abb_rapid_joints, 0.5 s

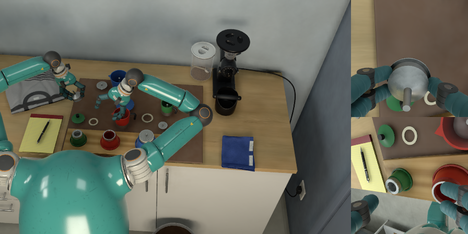R joints 97 80 -37 125 -60 79 -3, 390 -111 178, 0 52 -85, -23 -83 -51, 70, tips 0 -44 146, 12 43 147, -12 43 147. L joints 124 54 -82 86 -67 76 -39, 556 39 97, 0 -29 -96, -13 -95 28, 37, tips 0 27 145, 12 -27 147, -12 -27 146. Torso joints 381. Base. Camera -746 -262 1551, 62 -8 -78, -7 -100 4
T_ROB_R: MoveAbsJ [97.2,80.2,-36.8,125.2,-60.2,79.3,-2.6], vmax, fine, tool0;
T_ROB_R: g_MoveTo 69.5;
T_ROB_R: Set_thumb [0.0,-43.9,145.5];
T_ROB_R: Set_index [11.5,42.6,146.6];
T_ROB_R: Set_middle [-11.5,42.8,146.7];
T_ROB_L: MoveAbsJ [124.0,53.9,-82.0,86.5,-67.4,75.6,-39.1], vmax, fine, tool0;
T_ROB_L: g_MoveTo 36.7;
T_ROB_L: Set_thumb [0.0,27.1,144.7];
T_ROB_L: Set_index [11.5,-26.9,146.7];
T_ROB_L: Set_middle [-11.5,-26.6,146.2];
Set_torso [380.6];
Set_base [0.0,0.0,0.0];

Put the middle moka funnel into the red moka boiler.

T_ROB_R: MoveAbsJ [80.5,85.1,-28.3,115.5,-41.2,59.4,-1.2], vmax, fine, tool0;
T_ROB_R: g_MoveTo 70.4;
T_ROB_R: Set_thumb [0.0,-44.1,145.5];
T_ROB_R: Set_index [11.5,42.8,146.6];
T_ROB_R: Set_middle [-11.5,43.1,146.7];
T_ROB_L: MoveAbsJ [106.3,75.2,-60.9,100.0,-43.3,58.7,-69.9], vmax, fine, tool0;
T_ROB_L: g_MoveTo 22.1;
T_ROB_L: Set_thumb [0.0,15.9,141.3];
T_ROB_L: Set_index [11.5,-16.1,144.3];
T_ROB_L: Set_middle [-11.5,-18.3,143.6];
